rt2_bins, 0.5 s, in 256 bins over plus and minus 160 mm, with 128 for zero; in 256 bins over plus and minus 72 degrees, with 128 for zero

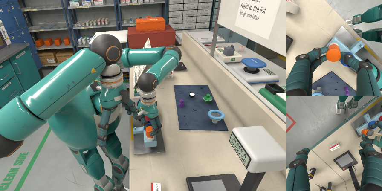R 383 -214 326, 0 0 -100, 0 100 0, 126, tips 0 -75 146, 12 74 147, -12 74 147. L 376 -16 142, 1 1 -100, -95 31 0, 28, tips 0 22 145, 12 -23 146, -12 -22 146. Base. Camera 671 -517 694, -45 71 -54, 86 51 -5

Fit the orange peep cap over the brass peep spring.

0 128 128 128 128 128 128 0 128 128 128 128 128 128 128 128 128 129 128 128 128 128 45 228 128 135 130 128 122 129 128 121 130 128 128 128
